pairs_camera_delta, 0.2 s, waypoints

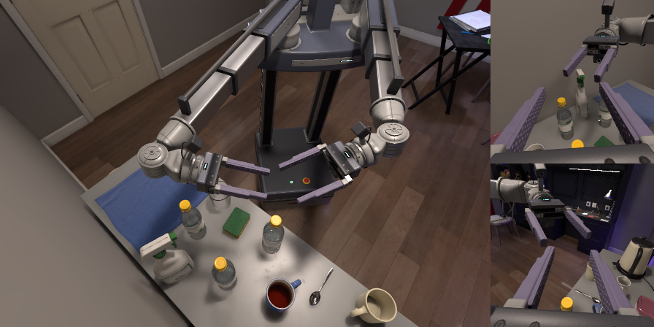R 38 44 544, 98 21 3, -16 81 -57, 52. L 104 41 544, -92 39 -5, -35 -76 55, 80. Camera 868, -2 -58 -81

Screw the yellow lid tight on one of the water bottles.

R: position x=+1 y=+26 z=+36 rotation rx=-0.2 ry=+0.9 rz=-0.6 | L: position x=+1 y=+26 z=+37 rotation rx=-0.4 ry=-0.8 rz=+0.6
